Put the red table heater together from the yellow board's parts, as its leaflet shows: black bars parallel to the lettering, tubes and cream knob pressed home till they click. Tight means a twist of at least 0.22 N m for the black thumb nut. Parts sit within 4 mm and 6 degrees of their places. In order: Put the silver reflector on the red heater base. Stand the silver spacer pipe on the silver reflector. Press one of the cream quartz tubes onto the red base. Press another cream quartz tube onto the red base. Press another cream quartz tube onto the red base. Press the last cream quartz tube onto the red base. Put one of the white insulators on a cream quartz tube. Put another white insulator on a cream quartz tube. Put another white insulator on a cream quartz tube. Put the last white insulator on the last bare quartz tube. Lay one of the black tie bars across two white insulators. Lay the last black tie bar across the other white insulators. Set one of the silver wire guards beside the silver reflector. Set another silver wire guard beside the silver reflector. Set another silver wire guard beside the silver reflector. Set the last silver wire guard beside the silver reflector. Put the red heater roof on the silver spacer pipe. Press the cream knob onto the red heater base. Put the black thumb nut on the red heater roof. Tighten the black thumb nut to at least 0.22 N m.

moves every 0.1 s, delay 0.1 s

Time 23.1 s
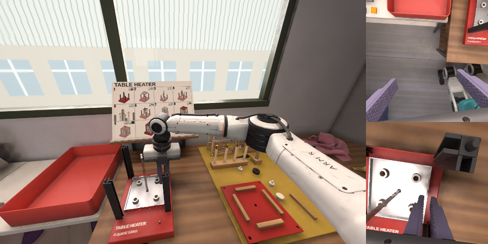C524 R481607343497600501599502514013e554538320 L396537270500600500594500535128e383499203 E479524

R533476513502503499500
R544487519504505499506
R549492521505506499500
R551492521504506499500e540495493
R551493521504506499500e538496491
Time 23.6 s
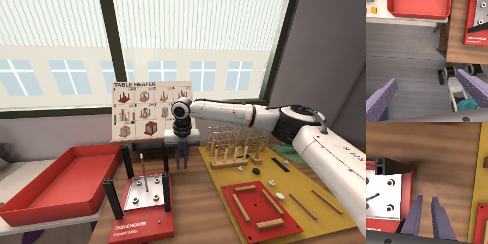C524 R502597351499600508600501506019e570532318 L396537270500600500594500535128e383499203 E479524

R551494521504506499505e537498489
R552494521505505498500
R552493521505505498500
R551493521504506499500
R551493521504506499505
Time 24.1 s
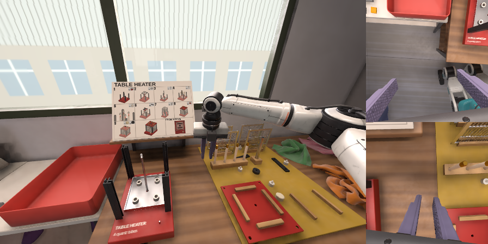C524 R531593363501599516600499496024e591532312 L396536270500600500594500535128e383499203 E479524

R551493521505506499500e526500485
R551492521505506499500e524500485
R551492521505506498500e520500486
R551493521505506498505
R551493521505506499500
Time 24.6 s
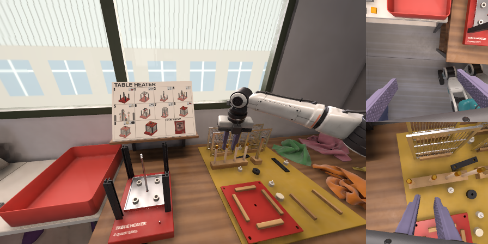C524 R559589374505597524599498484034e605532304 L396537270500600500594500535128e383499203 E479524

R552493521505506499500
R552493521505506499500
R551492522505506499505
R551493521505506499500
R551493521505506498500e505497494
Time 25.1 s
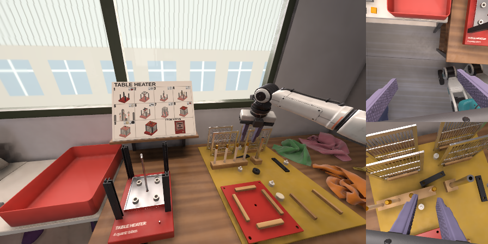C524 R587585386509594532596500473039e612535298 L396536270500600500594500535128e383499203 E479524

R549492520505506498500
R545492519505505499500
R534495514504504499500
R522497509503502499503
R509498504
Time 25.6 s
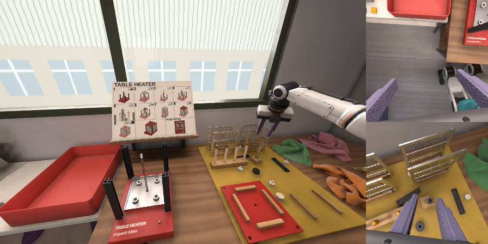C524 R610581395514592537594500465039e613534297 L396536270500600500594500535128e383499203 E479524

hold
R500500501
R500500501500501500500
hold
hold
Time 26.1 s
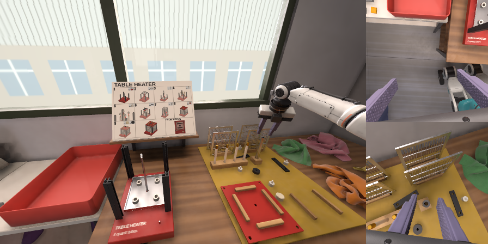C524 R611581396514591538593500464042e613534297 L396536270500600500594500535128e383499203 E479524

hold
R500508500500500500495
R500517500500500500492
R500523500
R500523500
R500519499
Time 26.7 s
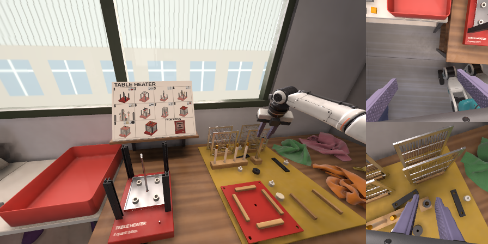C524 R611587396514591538593500464034e614536297 L396536270500600500594500535128e383499203 E479524

R500514500
R500508500
hold
hold
R500500500500500500466
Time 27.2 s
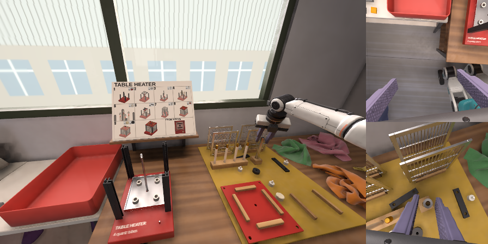C524 R611594396514591538593500464034e615539296 L396536270500600500594500535128e383499203 E479524

hold
hold
hold
hold
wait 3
R500491500
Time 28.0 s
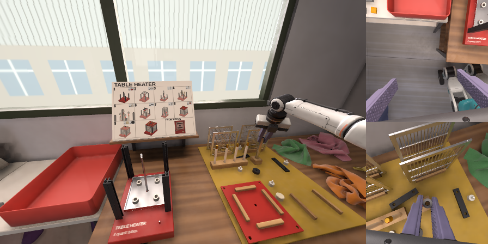C524 R611594396514591538593500464017e615539296 L396536270500600500594500535128e383499203 E479524

R500482500
R499471500
R497463499
R489456496500498500500e496485500
R480453493500495500500e495482502
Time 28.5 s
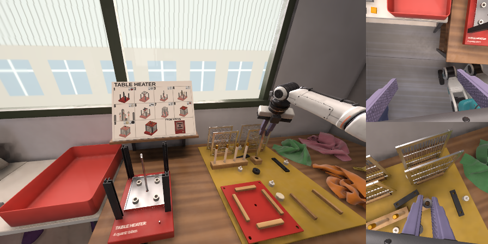C524 R610580395514591538593500464017e613536297 L396536270500600500594500535128e383499203 E479524

R475452491500495499500e493482503
R473455490500495500500e492483503
R470459489500494500500
R466465487500493500500
R460473485500492500500
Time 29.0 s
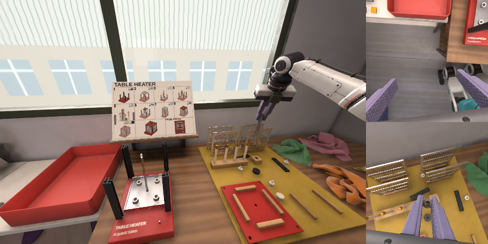C524 R596556390510591540597500475017e610526298 L396536270500600500594500535128e383499203 E479524

R454481484500491500500
R451487483499490500500
R450490481499490500500e493491503
R448490481500490501500e492490503
R449489481500490501500e489491505
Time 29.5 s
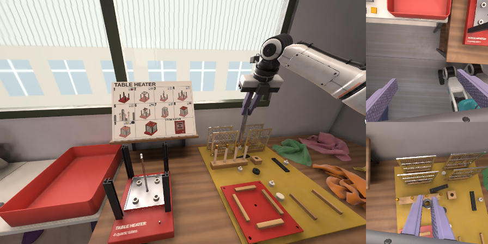C524 R570547380504591541600499492017e607522299 L396537270500600500594500535128e383499203 E479524

R449490481499489500500e486491507
R449490481499489500500e484489507
R448490481500490500500
R448489481500490501500
R449490481500489501500
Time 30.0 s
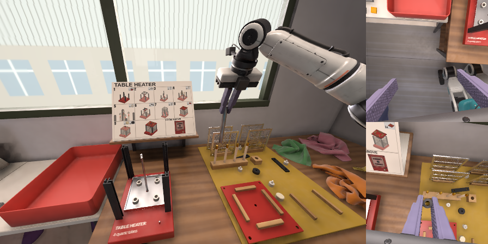C524 R541541370496591541599499511017e598517303 L396537270500600500594500535128e383499203 E479524

R450490481500489500500
R449490481500490500500e473486506
R448490481500490500500e471485505
R449489481500490501500e470487505
R449489481500490501500e469489504
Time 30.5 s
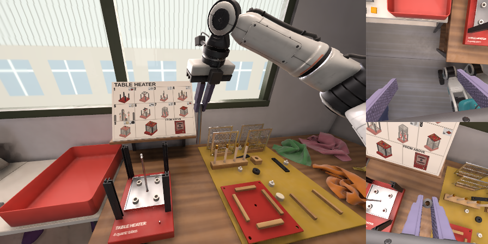C524 R513536360488591539595499531017e584510307 L396537270500600500594500535128e383499203 E479524

R449490481500490500500e467489502
R449490481500489500500e465489501
R449489480500489501500e464489499
R449489481500490501500
R449490481501490500500
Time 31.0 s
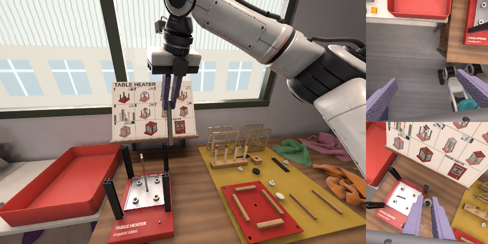C524 R485530349480592535587500549017e565504308 L396537270500600500594500535128e383499203 E479524

R450491481501490500500
R456496483500491501500
R465502487500493501500
R481510493501496501500
R494514498e503504503
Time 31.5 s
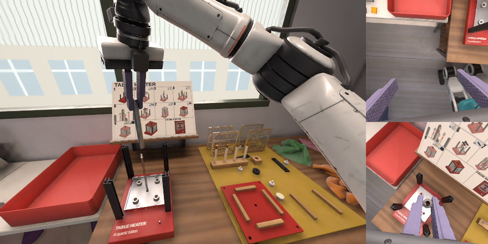C524 R462528340475591532579500562017e545501305 L396537270500600500594500535128e383499203 E479524

R501510500e506502503
R501503500499500500500e502500501
hold
hold
R500503500
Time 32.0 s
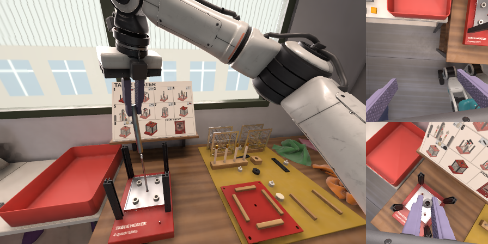C524 R462532340475591532578500562017e546502307 L396537270500600500594500535128e383499203 E479524

R500506500
R500508500
R500508500
R501507500
R501505500
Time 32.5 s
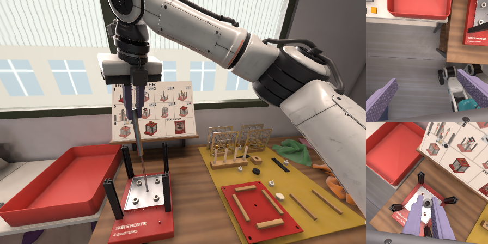C524 R462536340475591532579500562017e547504308 L396537270500600500594500535128e383499203 E479524

R500504500
hold
hold
R500501501
R500497501
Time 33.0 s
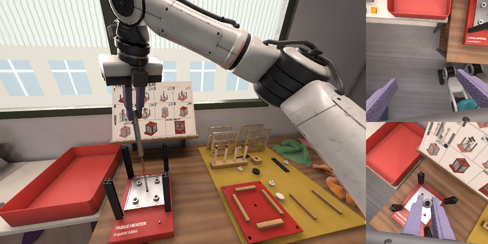C524 R462536340474591532579500562017e547504308 L396537270500600500594500535128e383499203 E479524

R500494500
R500491499
hold
hold
hold
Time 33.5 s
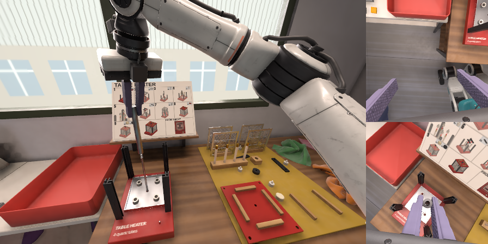C524 R462533340475591532579500562017e546503307 L396537270500600500594500535128e383499203 E479524

R499501501
R499503501
R500504501
R500505501
R500505501
R500505500
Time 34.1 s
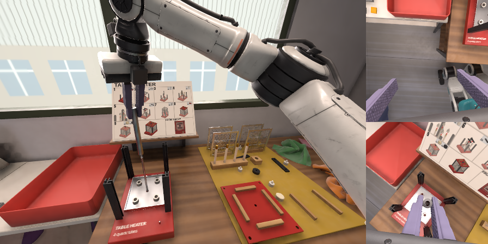C524 R462535341475591532579500562017e546504308 L396537270500600500594500535128e383499203 E479524

hold
hold
hold
R500507500
R500516500
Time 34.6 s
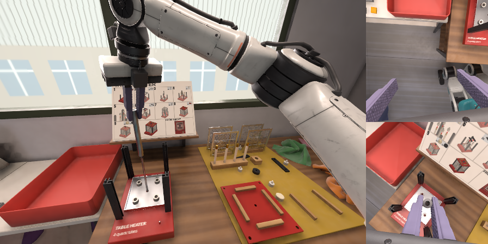C524 R462536341475591532579500562017e547505308 L396537270500600500594500535128e383499203 E479524

R500526500
R500533500e509512508
R501538500e510514508
R501540500e508517509
R500542500e507518509
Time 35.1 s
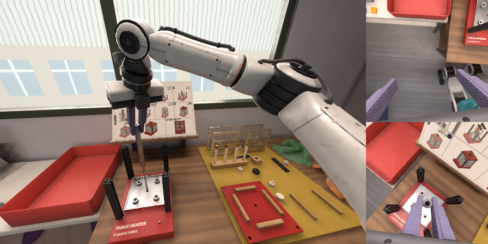C524 R462551341475591532579500562017e551511312 L396537270500600500594500535128e383499203 E479524

R500542500e506517508
R500541500e505518507
R500540500e504517506
R501535500
R501528500
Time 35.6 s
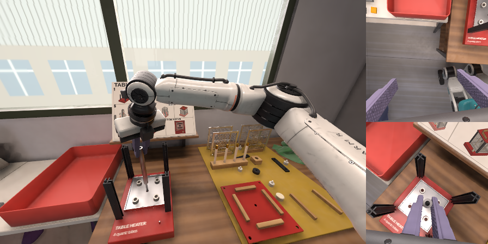C524 R462574341475591532579500562017e554520316 L396537270500600500594500535128e383499203 E479524

R500519500
R500511500
R500505500
hold
hold
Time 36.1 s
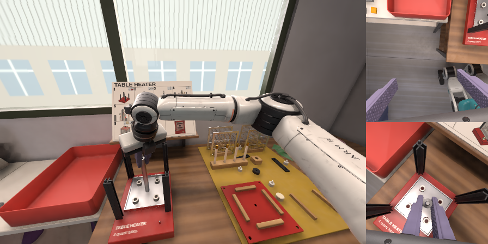C524 R462583341475591532579500562017e554525318 L396537270500600500594500535128e383499203 E479524

R500500500500500500512
hold
hold
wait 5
R500498500
R500493500
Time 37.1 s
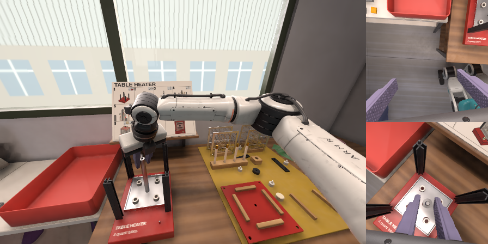C524 R462583341475591532579500562029e554525318 L396537270500600500594500535128e383499203 E479524

R500475500
R502459500
R512460505501504500500
R523472513502508500500e515485495
R536490521502513500500e525492497
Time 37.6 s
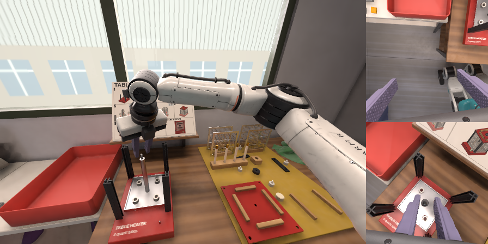C524 R464569342475591533580500560029e555519316 L396537270500600500594500535128e383499203 E479524

R545504526502516500500e531500499
R549512527502518500500e533505500
R549513527503518501503e532507499
R549514527503517500500e530509498
R549514527503517500500e527509497
